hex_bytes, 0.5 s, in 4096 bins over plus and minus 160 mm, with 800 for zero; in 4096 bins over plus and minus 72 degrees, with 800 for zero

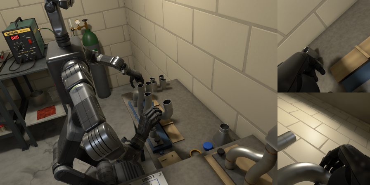R 4 650 804, 79 8 61, -8 -97 22, 31, tips 15 22 124, 22 67 125, 4 68 125, -12 69 121, -27 66 109. L -109 750 1273, 0 100 1, -97 0 -24, 26, tips 15 -18 124, 15 -75 125, 6 -43 75, -10 -40 66, -21 -39 60. Base. Camera 876, -7 53 84, 99 13 0

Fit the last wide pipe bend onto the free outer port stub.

83D6E781F8B581D8C2D4B800800800800800800800800800800800800800800800800800800800800800BAC800800800800800800800800800800800800800800800800800800
